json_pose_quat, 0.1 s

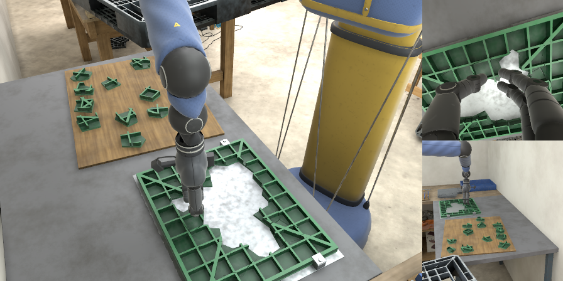R 821 6 60, -2 1 -100, -63 -78 1, 21, tips 0 -23 177, 15 21 178, -15 21 178. Base. Camera 1216 430 754, -55 -52 -65, -68 73 0
{"arm": {"position": [0.821, 0.006, 0.060], "rotation": [0.001, -0.943, 0.332, 0.010], "gripper": 0.021, "thumb": [0.000, -0.023, 0.177], "index": [0.015, 0.021, 0.178], "middle": [-0.015, 0.021, 0.178]}, "base": [0.000, 0.000, 0.000]}

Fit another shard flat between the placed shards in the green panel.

{"arm": {"position": [0.820, 0.005, 0.064], "rotation": [0.001, -0.942, 0.334, 0.010], "gripper": 0.024, "thumb": [0.000, -0.027, 0.177], "index": [0.015, 0.026, 0.178], "middle": [-0.015, 0.026, 0.178]}}
